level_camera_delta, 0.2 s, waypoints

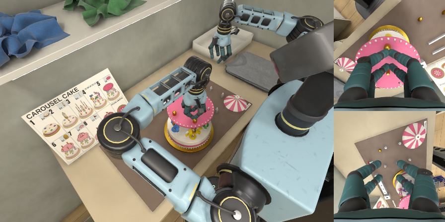R 229 546 757, 0 100 0, 48 0 -88, 31, tips 18 -24 131, 19 24 131, -19 24 131, -19 -24 131. L 74 574 434, 0 100 0, -99 0 -14, 0, tips 19 4 131, 19 -7 131, -19 -5 131, -19 6 131. Base. Camera 1664, -5 79 61, 100 6 0

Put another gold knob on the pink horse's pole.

R500500500500500500501t500500500i500500500m500500500r500500500 L498486499500502500500t500508500i500496498m500495498r500505498 B500500500
